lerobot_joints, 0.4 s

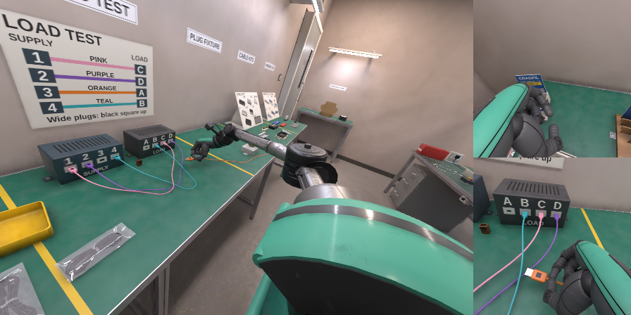R joints 95 77 -91 57 125 -46 -6, 596 -582 34, 15 44 -89, 94 -35 -1, 0, tips 18 39 107, 19 51 108, 6 45 63, -10 43 56, -22 42 51. L joints 101 69 -46 107 70 -98 76, 547 329 322, 26 -33 -91, -78 -63 1, 4, tips 17 -33 107, 18 -61 107, 6 -43 74, -10 -40 66, -22 -39 59. Torso joints 156. Base. Head -59 21. Camera 158 -80 423, 38 -81 -46, -83 -51 21
{"right_j1.pos": 95.3, "right_j2.pos": 77.4, "right_j3.pos": -90.7, "right_j4.pos": 56.7, "right_j5.pos": 124.8, "right_j6.pos": -46.1, "right_j7.pos": -5.9, "right_grip.pos": 0, "right_thumb_x.pos": 18.0, "right_thumb_y.pos": 38.6, "right_thumb_z.pos": 106.8, "right_index_x.pos": 19.2, "right_index_y.pos": 50.6, "right_index_z.pos": 108.2, "right_middle_x.pos": 6.2, "right_middle_y.pos": 44.5, "right_middle_z.pos": 63.0, "right_ring_x.pos": -9.9, "right_ring_y.pos": 43.0, "right_ring_z.pos": 55.9, "right_little_x.pos": -21.7, "right_little_y.pos": 42.1, "right_little_z.pos": 50.6, "left_j1.pos": 101.0, "left_j2.pos": 68.9, "left_j3.pos": -45.5, "left_j4.pos": 107.2, "left_j5.pos": 70.4, "left_j6.pos": -98.1, "left_j7.pos": 75.7, "left_grip.pos": 4, "left_thumb_x.pos": 17.5, "left_thumb_y.pos": -33.0, "left_thumb_z.pos": 106.6, "left_index_x.pos": 18.5, "left_index_y.pos": -61.3, "left_index_z.pos": 107.4, "left_middle_x.pos": 5.8, "left_middle_y.pos": -43.2, "left_middle_z.pos": 74.0, "left_ring_x.pos": -10.3, "left_ring_y.pos": -40.1, "left_ring_z.pos": 65.9, "left_little_x.pos": -21.7, "left_little_y.pos": -39.2, "left_little_z.pos": 59.4, "t1.pos": 155.7, "forward.pos": 0.0, "left.pos": 0.0, "turn_left.pos": 0.0, "pan.pos": -59.3, "tilt.pos": 20.6}

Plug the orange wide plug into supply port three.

{"right_j1.pos": 101.6, "right_j2.pos": 84.7, "right_j3.pos": -91.3, "right_j4.pos": 75.9, "right_j5.pos": 103.1, "right_j6.pos": -43.4, "right_j7.pos": 22.8, "right_grip.pos": 1, "right_thumb_x.pos": 19.0, "right_thumb_y.pos": 48.1, "right_thumb_z.pos": 101.5, "right_index_x.pos": 21.3, "right_index_y.pos": 41.4, "right_index_z.pos": 101.9, "right_middle_x.pos": 6.1, "right_middle_y.pos": 44.0, "right_middle_z.pos": 63.3, "right_ring_x.pos": -10.3, "right_ring_y.pos": 42.6, "right_ring_z.pos": 55.9, "right_little_x.pos": -21.1, "right_little_y.pos": 41.3, "right_little_z.pos": 51.3, "left_j1.pos": 101.0, "left_j2.pos": 68.9, "left_j3.pos": -45.5, "left_j4.pos": 107.2, "left_j5.pos": 70.4, "left_j6.pos": -98.1, "left_j7.pos": 75.7, "left_grip.pos": 5, "left_thumb_x.pos": 17.3, "left_thumb_y.pos": -32.4, "left_thumb_z.pos": 106.6, "left_index_x.pos": 18.5, "left_index_y.pos": -61.0, "left_index_z.pos": 107.3, "left_middle_x.pos": 5.8, "left_middle_y.pos": -43.3, "left_middle_z.pos": 74.3, "left_ring_x.pos": -10.4, "left_ring_y.pos": -40.1, "left_ring_z.pos": 65.5, "left_little_x.pos": -21.2, "left_little_y.pos": -39.7, "left_little_z.pos": 58.7, "t1.pos": 155.8, "forward.pos": 0.0, "left.pos": 0.1, "turn_left.pos": 0.0, "pan.pos": -59.3, "tilt.pos": 20.6}
